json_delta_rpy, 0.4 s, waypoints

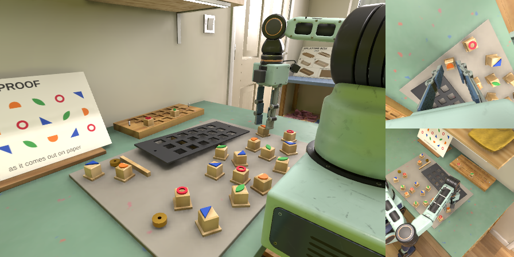R 318 -302 62, 0 0 -100, -92 39 0, 41. Base. Camera 20 372 301, 63 -69 -36, -74 -68 0

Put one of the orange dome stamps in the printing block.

{"arm": {"position": {"x": -0.7, "y": 0.6, "z": -20.3}, "rotation": {"roll": 0.0, "pitch": 0.0, "yaw": -0.2}}, "base": {"forward": -0.1, "left": 0.0, "turn_left": 0.0}}
